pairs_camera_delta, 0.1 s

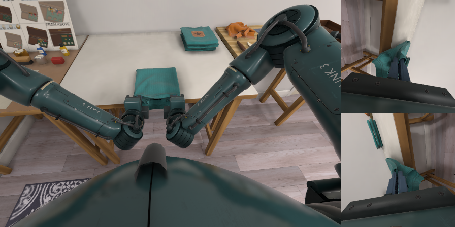R 18 -57 556, -4 -54 84, 1 84 54, 4. L -123 -54 552, -4 -55 84, -1 -84 -55, 4. Base. Head -6 52. Camera 1210, 0 -62 -78

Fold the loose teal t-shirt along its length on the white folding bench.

R: position x=-1 y=-7 z=+6 grip=+2 | L: position x=-1 y=-7 z=+6 rotation rx=+0.0 ry=+0.1 rz=+0.0 grip=+2 | base forward=-9 left=+0 turn_left=+0.0
